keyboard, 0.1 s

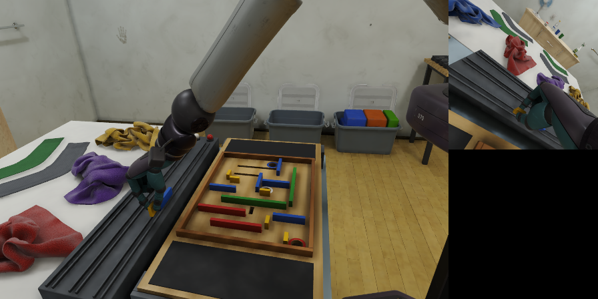R -174 385 518, 1 100 1, -96 1 27, 0, tips 15 37 125, 16 56 126, 6 44 67, -10 41 60, -21 40 55. Base. Camera 481, -3 45 89, 100 6 0

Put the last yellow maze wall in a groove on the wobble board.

> d20 r7 w1 i1 l1
